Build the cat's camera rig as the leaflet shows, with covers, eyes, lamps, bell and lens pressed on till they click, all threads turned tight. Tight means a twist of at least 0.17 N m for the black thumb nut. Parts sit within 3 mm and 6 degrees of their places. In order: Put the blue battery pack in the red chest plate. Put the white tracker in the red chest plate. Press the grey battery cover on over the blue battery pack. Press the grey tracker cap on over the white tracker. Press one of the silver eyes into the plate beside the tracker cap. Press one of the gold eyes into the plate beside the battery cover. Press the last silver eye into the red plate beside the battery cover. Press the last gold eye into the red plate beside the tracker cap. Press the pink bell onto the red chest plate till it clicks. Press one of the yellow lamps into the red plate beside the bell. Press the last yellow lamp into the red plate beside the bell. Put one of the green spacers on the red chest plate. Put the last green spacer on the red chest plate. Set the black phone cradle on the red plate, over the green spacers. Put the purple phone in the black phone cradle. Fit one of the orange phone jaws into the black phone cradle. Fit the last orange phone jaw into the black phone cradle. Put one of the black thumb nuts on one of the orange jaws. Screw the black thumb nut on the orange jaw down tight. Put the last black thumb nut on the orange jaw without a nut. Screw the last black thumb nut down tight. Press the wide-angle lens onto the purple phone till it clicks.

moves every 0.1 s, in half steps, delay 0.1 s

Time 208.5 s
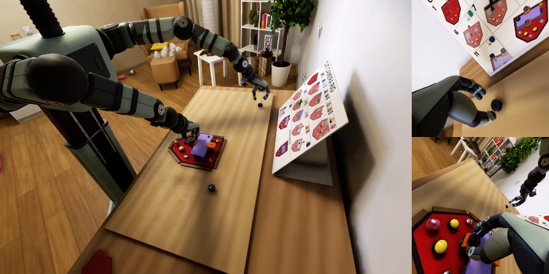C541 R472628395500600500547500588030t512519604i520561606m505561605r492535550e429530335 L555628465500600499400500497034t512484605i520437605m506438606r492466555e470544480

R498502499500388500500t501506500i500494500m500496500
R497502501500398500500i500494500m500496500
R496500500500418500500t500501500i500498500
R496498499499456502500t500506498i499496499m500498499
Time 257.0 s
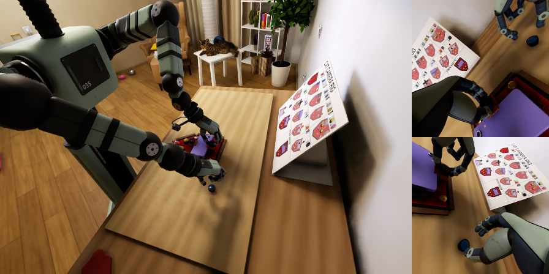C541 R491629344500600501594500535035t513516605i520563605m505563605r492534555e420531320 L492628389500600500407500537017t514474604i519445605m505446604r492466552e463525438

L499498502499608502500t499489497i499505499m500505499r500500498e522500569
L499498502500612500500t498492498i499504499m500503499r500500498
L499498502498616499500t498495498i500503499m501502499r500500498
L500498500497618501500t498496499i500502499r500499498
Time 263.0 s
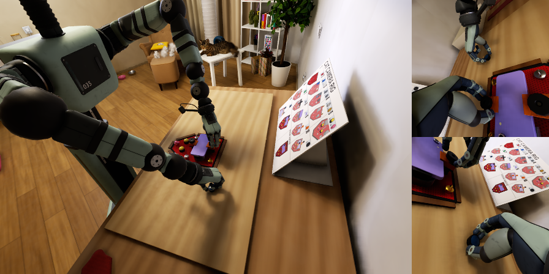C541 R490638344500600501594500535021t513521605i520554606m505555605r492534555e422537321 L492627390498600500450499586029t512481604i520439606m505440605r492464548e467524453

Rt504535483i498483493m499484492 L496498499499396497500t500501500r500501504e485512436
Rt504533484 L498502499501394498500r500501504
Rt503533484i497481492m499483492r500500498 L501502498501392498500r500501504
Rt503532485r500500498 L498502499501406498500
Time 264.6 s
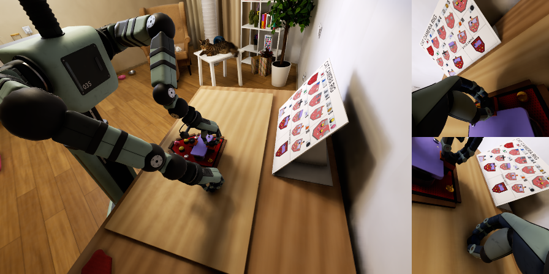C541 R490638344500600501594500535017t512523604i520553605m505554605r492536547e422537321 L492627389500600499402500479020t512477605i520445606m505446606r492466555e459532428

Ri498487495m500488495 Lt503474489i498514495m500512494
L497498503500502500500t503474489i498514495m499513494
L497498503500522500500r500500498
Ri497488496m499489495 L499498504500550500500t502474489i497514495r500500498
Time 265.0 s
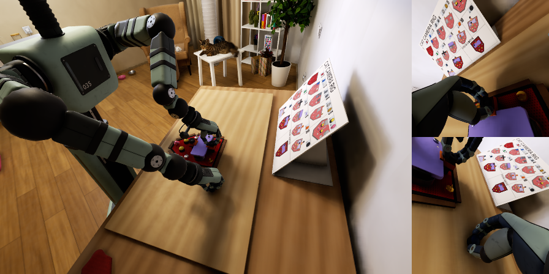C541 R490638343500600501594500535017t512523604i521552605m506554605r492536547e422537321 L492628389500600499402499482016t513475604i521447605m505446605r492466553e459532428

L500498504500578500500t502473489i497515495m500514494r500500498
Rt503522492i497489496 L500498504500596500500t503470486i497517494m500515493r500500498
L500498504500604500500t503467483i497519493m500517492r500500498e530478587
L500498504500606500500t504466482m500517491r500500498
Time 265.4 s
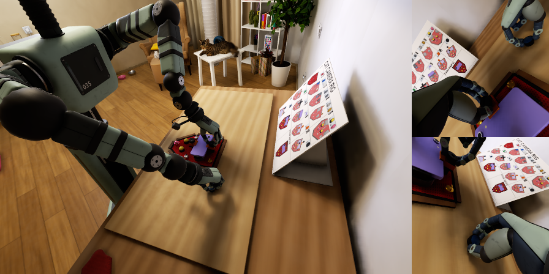C541 R490638344500600501594500535017t513523604i520553605m505554605r492536547e422537321 L492628389499600500409499542015t513475604i522447605m504446605r492466550e463525439

L499498502497610501500r500499498
Rt503524491i498487495 L500498500497612501500t505467483i493518492
L500496500498614499500
L499498502500616500500
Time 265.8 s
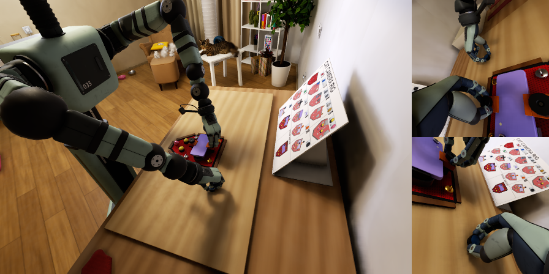C541 R490638344499600501594500535017t513523604i520553605m505553605r492536547e422537321 L492628389499600500469500595015t513474604i522447606m506447605r492465548e467524453

L499498502500614500500m498517492r500499499
L499498502500614500500
L497498503500598500500t498466482m499514493
L497498503500576500500
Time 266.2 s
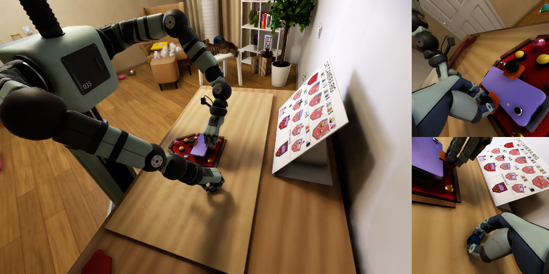C541 R490638344499600501594500535017t513523604i520553605m505553605r492536547e422537321 L493628389500600500551500586014t520474604i517445606m504449604r492464547e468533448

L496498505500546500500t494467483i499522491
L496498505500518500500
Lt492468483
hold
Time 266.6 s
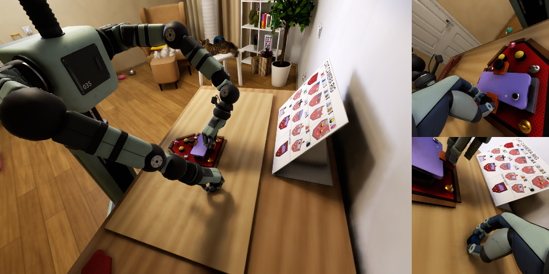C541 R490638343500600501594500535017t513523604i520553605m505553605r492536547e422537321 L492628389500600500574500568014t520474604i513445605m504449604r492464547e467541443

Lt491467483i504523491
L499496504500510500500
L499496504500524500500t490467482i504524490
L499498502500540500500
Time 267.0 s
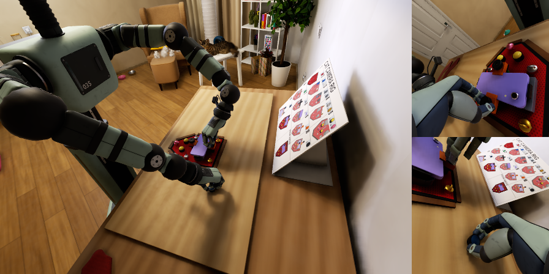C541 R490638344500600501594500535017t513523604i520553605m505553605r492536547e422537321 L492628389500600500578500563014t519474604i513445605m504449604r492464547e467542442

L499498502500554500500t489468482i503524490
L497498503500552500500
L497498503501542498500t489467482i501523490
L495498507501526498500t497469484i496518493m500512494
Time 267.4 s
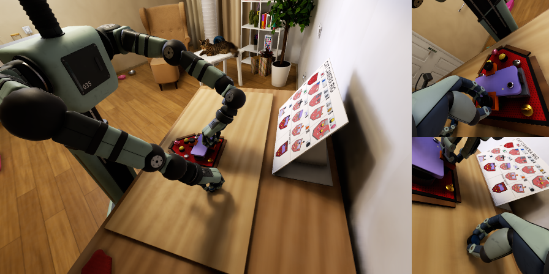C541 R490638343500600501594500535017t513523604i520553605m505553605r492536547e422537321 L493628389500600500595500532013t507473603i522446606m505449604r492464547e464554437

L498498510500510500500t505479491i498520492m499511495
Rt501524491 Lt514489495i501518493m499512494
Lt514492498
Lt514493499i496515495m500510496
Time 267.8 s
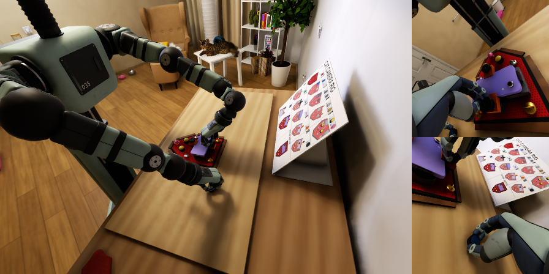C541 R490638343500600501594500535017t513523604i520553605m505553605r492536547e422537321 L491628388500600500597500524000t501452594i520451604m504454603r492464547e461560433

L507498505501498498500t514496500i499514495m501509496
L507498503t508518510i501500501m501497502r500502508
Lt507518509i499501500
Lt507517508
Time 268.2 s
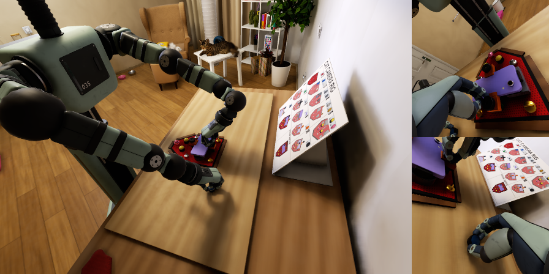C541 R490638343500600501594500535017t512523604i520553605m505554605r492536547e422537321 L492627388500600500597500524000t503456598i521448606m506452605r492466551e461561433

Lt507513505i499506498r500500503
Lt509514506i498507498
L496498505500500500500t510516506i498508498
Lt512518506i498509497
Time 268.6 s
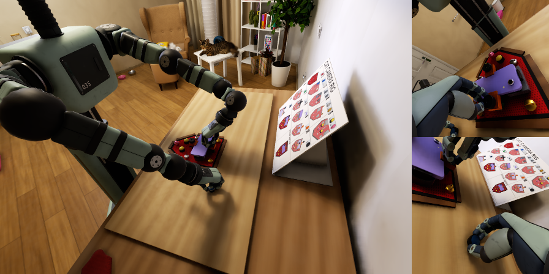C541 R490638343500600501594500535017t512523604i520553605m505554605r492536547e422537321 L492627387500600500597500523000t505460601i521447606m505451605r492466555e461561432

Lt514518505
Lt514518504i499507497
Lt515519504
L508502512t515519504i498507498e493506495
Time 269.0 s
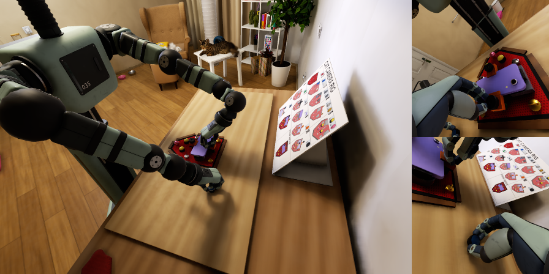C541 R490638343500600501594500535017t512523604i520553605m505554605r492536547e422537321 L491627386500600500597500522002t509465603i520451605m505451605r492466556e460561432

L512502507501496498500t515519504e488506482
L512500507t514525503i499501499m500497500e482508480
L509496510t513531502i500495499m500493500e488514487
L510492513t511538500i500489500m500490500e497502501
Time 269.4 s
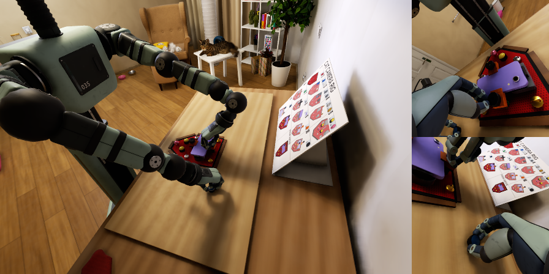C541 R490638343500600501594500535017t512523604i520553605m505554605r492536547e422537321 L492627384500600499597500523001t515465603i519453604m505449605r492466556e458562428

L507486516503496499500t509536498i501487501m500491500e513474510
L496482509t492501499i501491501e515460512
L491478505t489486501i501494501m500498500
L490482509501492498500t491483501i501498500
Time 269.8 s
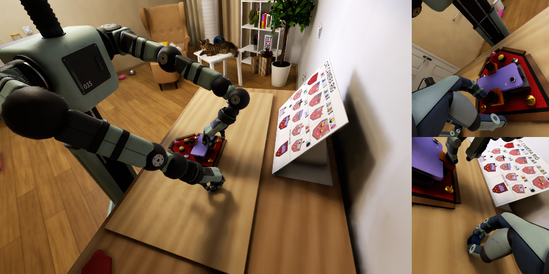C541 R491638344499600500594500535017t512523604i520553605m505554605r492536547e422537321 L494624386500600501597500525045t520497604i520440605m505439605r492466556e460557430

L491486518500476500500t496489500
L492490525500462500500t498495499i500501500
L493494519498442499500
L494496510498422499500t499499500
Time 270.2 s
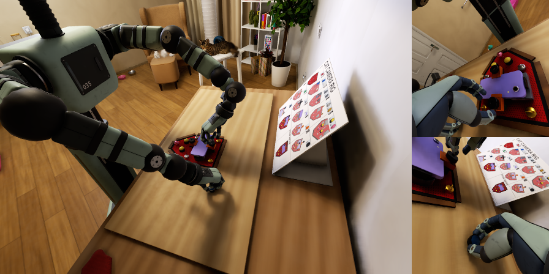C541 R490638343500600501594500535017t512523604i520553605m505553605r492536547e422537321 L493622389501600501589499545031t514482605i520439605m505439605r492466556e465543437

L496496505500412500500e517456576
L497498503500412500500
Rt503524491 L496500500497412501500
L497502501498412499500
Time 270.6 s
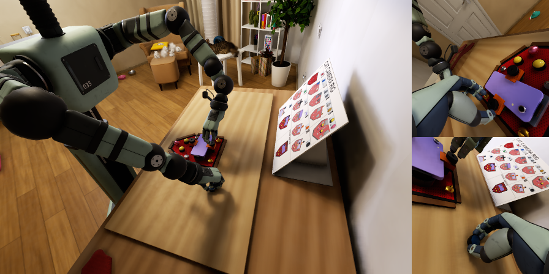C541 R490638344500600501594500535017t512523604i520553605m505553605r492536547e422537321 L493622389500600501543499590030t513482605i520439605m505439605r492466556e469532454

L499500502500426500500
L497500501500446500500
L498498499499468497500
L500500500
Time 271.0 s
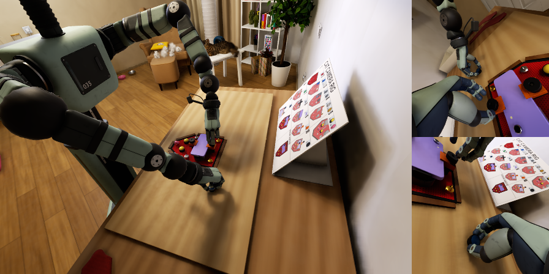C541 R490638344500600501594500535017t513523604i520553605m505553605r492536547e422537321 L492622389499600500495500600030t513482605i520439605m505439605r492466556e470529463

L497512501
L497526501
L499526502
L497518501
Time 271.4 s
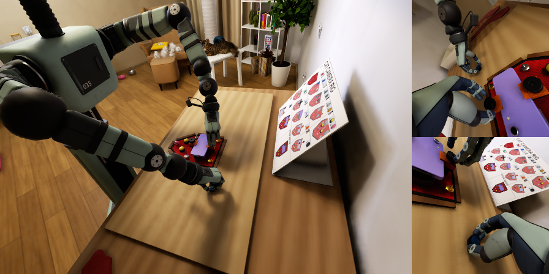C541 R490638344500600501594500535017t513523604i520553605m505553605r492536547e422537321 L493625389500600500493500600030t513482605i520439605m505439605r492466556e470531463

L497508501
L497502501
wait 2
Lt500498500i500502500m500502500
Lt500495500i500505500m500505500
L498498499t500491500i500508500m500508500
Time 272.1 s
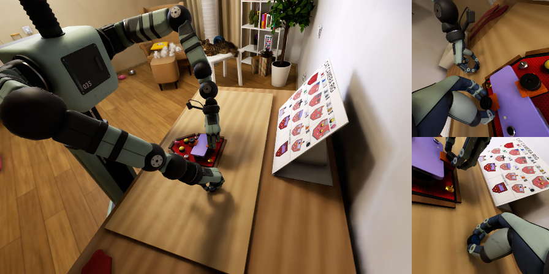C541 R490638344500600501594500535017t513523604i520553605m505553605r492536547e422537321 L492627389500600500493500600030t513482605i520439605m505440605r492466556e470533463

Lt500494500i500510500m500505500
Lt500495500i500503500
Lt501487496i499505498m500506497r500500499
Lt502476491i498510496m499511495r500500497
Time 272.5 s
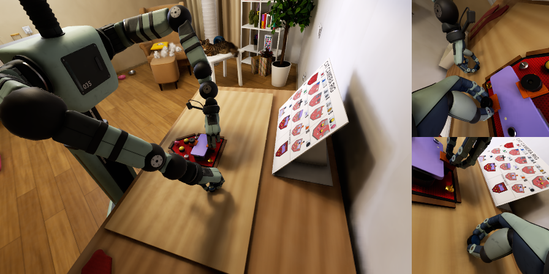C541 R490638344500600501594500535017t513523604i520553605m505553605r492536547e422537321 L492627389500600500493500600019t513477605i520445606m505445606r492466556e470533462

Lt503473488i498513495m499513494
L497498501500502500500t503473488i498515495m499514494
L498498499500514500500r500500498
L498498499500532500500t503473488m500514494r500500498
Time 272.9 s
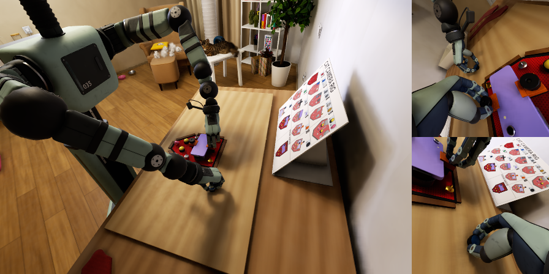C541 R490638344499600501594500535017t513523604i520553605m505553605r492536547e422537321 L492628389500600500495500600015t513474604i521446605m504447605r492466553e470533462

L497498501500550500500i497515494r500500498
L497498501500562500500t501472487i497516494r500500498
L497498501500556500500t499469485i496518493m501514494r500500498
L495498502500544500500t497466482i496521492m501514493r500500498
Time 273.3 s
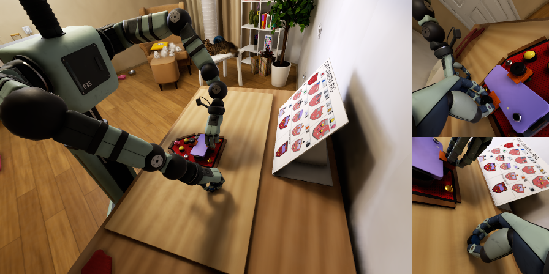C541 R490638344499600501594500535017t513523604i520553605m505553605r492536547e422537321 L493628389500600500532500595014t519474604i521445605m503449604r492466550e470534457

L497498503500526500500t495466482m501514493r500499498
L497498503t494467482
Lt492467482i499522491
hold
L497498503502496501500t494472486i500518493m500512494r500499499
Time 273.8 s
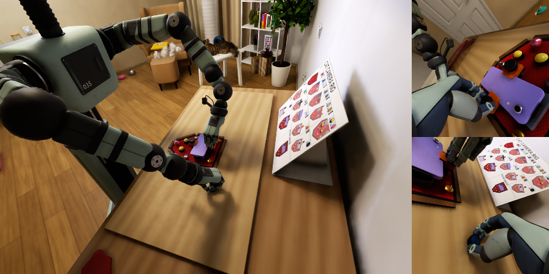C541 R490638344500600501594500535017t513523604i520553605m505553605r492536547e422537321 L493628389500600500547500588014t521473604i517445605m505449605r492465548e470536453

L497498503502472501500t496489496i501507498m500505498
L496498505500448500500t500501500i500499500m499500500r500501500e506494539
L496498505500458500500m500499500r500501501
L498498506500482500500i499499500
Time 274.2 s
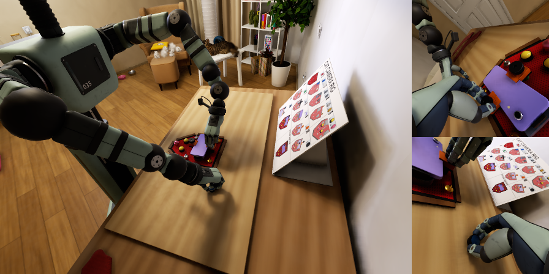C541 R490638343499600501594500535017t513523604i520553605m505553605r492536547e422537321 L493628389500600500528500596017t520475604i518445605m505448605r492464547e470535457

Lt501499499i499499500m500500499
Lt501501500i499498500m500499499
Lt499507500i500494500m500494500r500500502
Lt495508500i502492499m501492500r500501504
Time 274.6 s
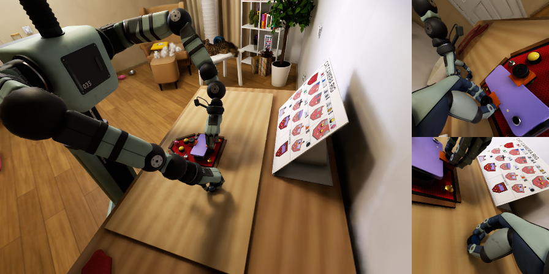C541 R490638344499600501594500535017t513523604i520553605m505553605r492536547e422537321 L492628389500600500521500598020t521476604i517442606m505445605r492465548e470535459

Lt494506500i502496499r500501505
L498496499t494502500i502500500m500498500r500501505
R498488506 L500482500i501503500
R499474514 L502464505
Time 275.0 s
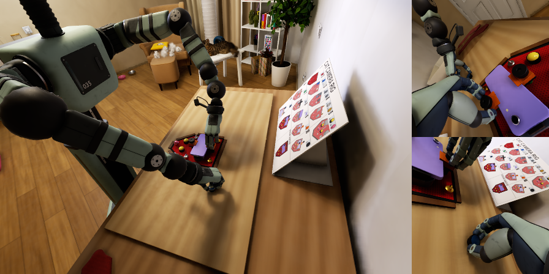C541 R490638344500600501594500535017t513523604i520553605m505553605r492536547e422537321 L492627389500600500521500598033t515483604i519436605m505438605r492466553e470534459

R497464535 L521454530t499500500
R496460559 L543456556r500500501
R497456583 L559462573
R499454601 L565468580
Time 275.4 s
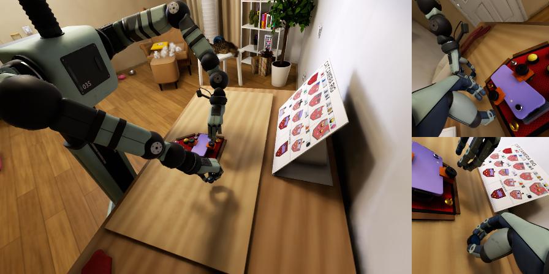C541 R490631351500600501594500535017t513523604i520553605m505553605r492536547e422531323 L497619395500600500521500598032t513483604i520439605m505439605r492467555e470529464

R498456609 L562476572
R496462613e525480555 L551482561
R495472616 L535490546
R495482616503500499500 L522496530
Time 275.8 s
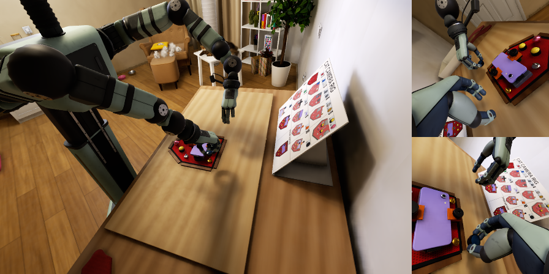C541 R490622374500600501594500535017t513523604i520553605m505553605r492536547e427524334 L511614411500600500521500598032t513483604i520439605m505439605r492467556e470528471

R495500605 L509500514
R495516588
R495524561 L498498499
R496526531
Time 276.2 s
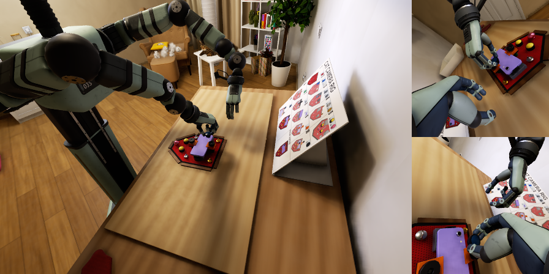C541 R489622398500600502594499535017t513523604i520553605m505553605r492536547e433525349 L514613415499600500521500598032t513483604i520439605m505439605r492467556e470529472

R497516512
hold
hold
hold
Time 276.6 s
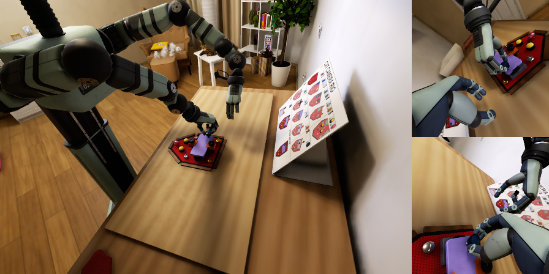C541 R489626402500600502594499535017t513523604i520553605m505553605r492536547e434528352 L514613415500600500521500598032t513483604i520439605m505439605r492467556e470529472

hold
hold
R497500497 L497498497
R498500495 L495498496
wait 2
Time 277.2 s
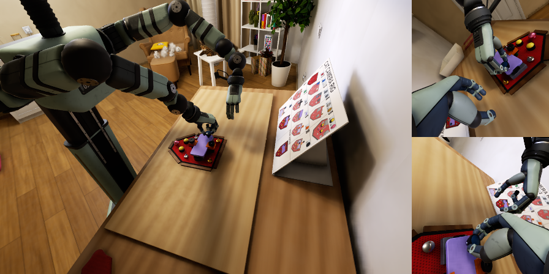C541 R489626402500600502594499535017t513523604i520553605m505553605r492536547e434528352 L514613415500600500521500598032t513483604i520439605m505439605r492467556e470529472

hold
R498500499
R497504501502500501500
R496506500
R496508499
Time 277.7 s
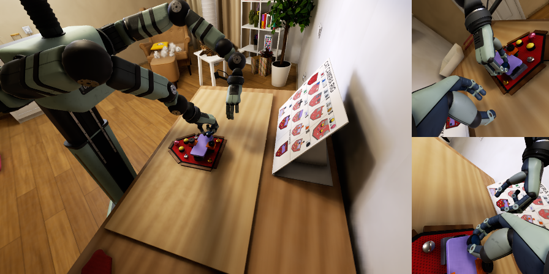C541 R489627402500600502594500535017t513523604i520553605m505553605r492536547e434529352 L514613415500600500521500598032t513483604i520439605m505439605r492467556e470529472

R496510499
R498512499
R498512499
R496514499t504525491i498486495m500490496
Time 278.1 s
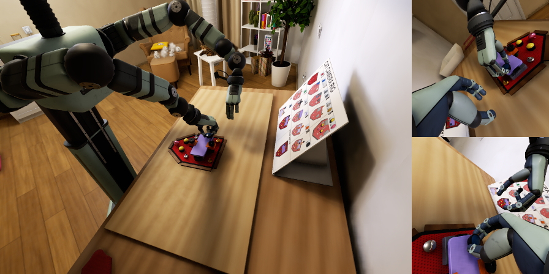C541 R489628402500600503594499535017t513523604i520553605m505553604r492536547e435531352 L514613415500600500521500598032t513483604i520439605m505439605r492467556e470529472

R496518499
R496520499t504526490
R496520499
R496518499t502520493i499491497m500491497
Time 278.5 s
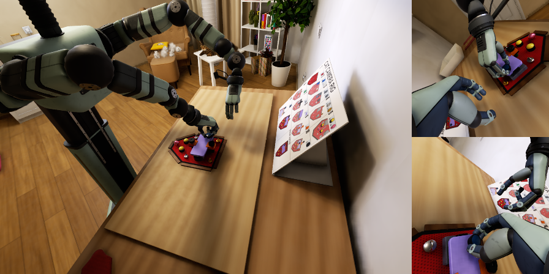C541 R490629402501600503594498535017t513523604i520552605m505553604r492536547e435531352 L514613415500600500521500598032t513483604i520439605m505439605r492467556e470529472

R496508499t500507498i500497499m500497499
R494500498t500499500i500501500m500501500
R494498498
Ri499501500m500501500
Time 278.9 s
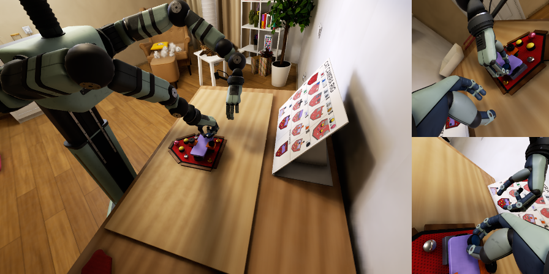C541 R490629402500600502594499535020t513521604i520554605m505554604r492536547e435531352 L514614415499600500521500598032t513483604i520439605m505439605r492467556e470530472

Rt500499500m500501500
Rt500498500i500503500m500503500
Rt500495500i500507500m500506500r500499502
R498500499t500497500i500508500m500507501r500499504
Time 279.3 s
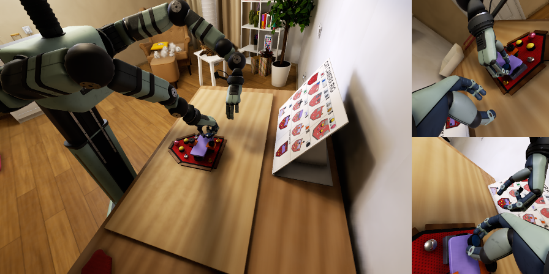C541 R489629402500600502594499535024t513520604i520556605m505557604r492536547e435531352 L514613415500600500521500598032t513483604i520439605m505439605r492467556e470529472

Rt500499500i500503500m500503501r500499504
Rt500497500i500503500m500504500r500499505
Rm500502500r500499504
Rm500502500r500499503
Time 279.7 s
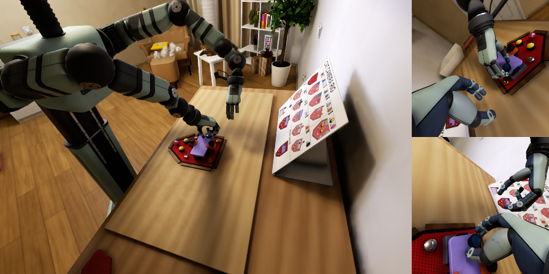C541 R489629402500600502594500535033t513516604i520562605m505562605r492534553e435531352 L514613415500600500521500598032t513483604i520439605m505439605r492467556e470529472

Rr500500502
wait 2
R497478497
R494458489t500498500i500502500m500502500e490474481
R481452456t500495500i500506500m500506500
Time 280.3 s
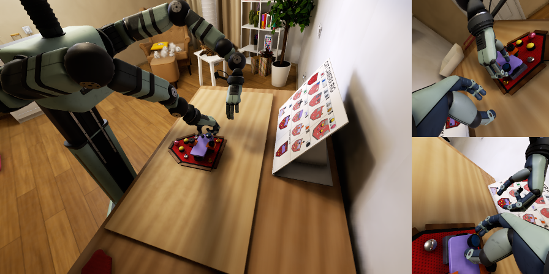C541 R489627402500600502594499535036t513515604i520563605m505564605r492534555e434529352 L514613415500600500521500598032t513483604i520439605m505439605r492467556e470529472

R470454419498500499500t500492500i500509500m500509500
R464456400t500490500i500511500m500510500
R463460393t500489500i500511500m500511500
R461464392497500501500t500488500i500511500m500511500e442468419
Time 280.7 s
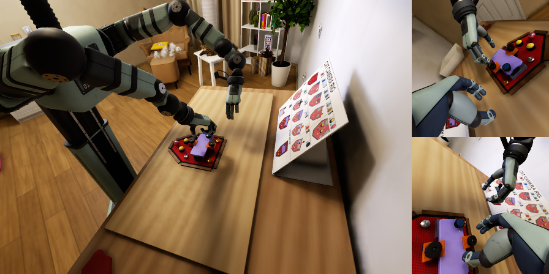C541 R484617387500600502594499535052t513507604i520572605m505572605r492534555e428519339 L514613415500600500521500598032t513483604i520439605m505439605r492467556e470529472

R461466397t500488500i500510500m500511500e438476424
R466472407t500489499i500509499m500511500
R470478419i500506499m500507500
R477486439
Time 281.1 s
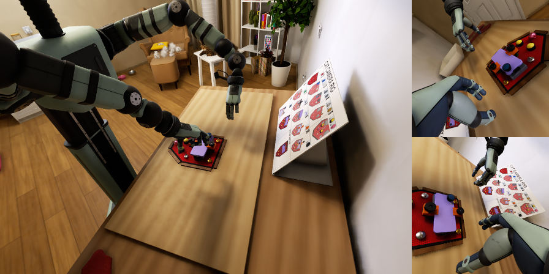C541 R477610364500600501594500535080t512492604i520586605m506586605r492534555e414513322 L514613415500600500521500598032t513483604i520439605m505439605r492467556e470529472

R484494459
R491498479
R498498495498500499500
hold
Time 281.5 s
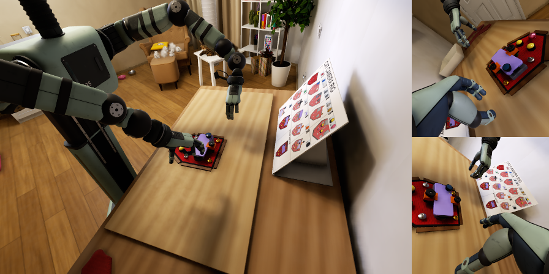C541 R473608354500600501594500535080t512489603i520590604m506589605r492534555e407512316 L514613415500600500521500598032t513483604i520439605m505439605r492467556e470529472

hold
hold
hold
hold
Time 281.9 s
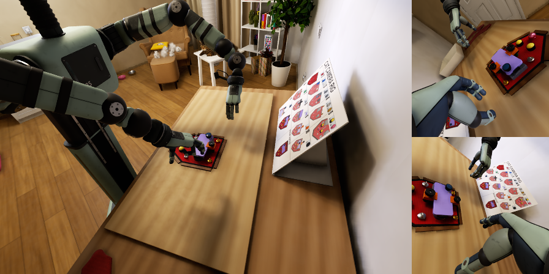C541 R473608354500600500594500535080t512489603i520590604m506589605r492534555e407512316 L514613415500600500521500598032t513483604i520439605m505439605r492467556e470529472

R497500501
hold
hold
R497498501
